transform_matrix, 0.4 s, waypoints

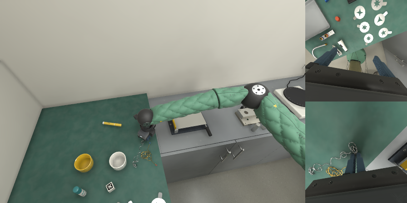R 909 -335 12, 0 0 -100, -9 -100 0, 6. L 624 149 312, 0 0 -100, 0 -100 0, 110. Camera 675 26 834, 31 -58 -76, -89 -45 -2
right matrix: 0.996 -0.090 0.004 0.909 -0.090 -0.996 -0.001 -0.335 0.004 0.000 -1.000 0.012; gripper: 0.006
left matrix: 1.000 -0.001 -0.002 0.624 -0.001 -1.000 0.002 0.149 -0.002 -0.002 -1.000 0.312; gripper: 0.110

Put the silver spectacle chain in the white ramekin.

right matrix: 0.996 -0.082 0.019 0.903 -0.082 -0.997 -0.002 -0.284 0.019 0.000 -1.000 0.158; gripper: 0.000
left matrix: 1.000 -0.001 -0.001 0.624 -0.001 -1.000 0.001 0.150 -0.001 -0.001 -1.000 0.313
